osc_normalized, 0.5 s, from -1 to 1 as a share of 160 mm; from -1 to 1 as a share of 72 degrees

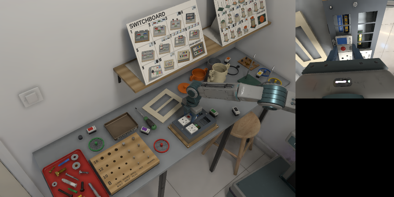R 509 -495 74, 0 0 -100, -13 99 0, 46. Base. Camera 1140 153 1182, -33 -59 -74, -87 49 0

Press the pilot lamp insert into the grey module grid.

[0.001, 0.001, 0.043, 0.000, 0.000, 0.000, 0.35, 0.000, 0.000, 0.000]
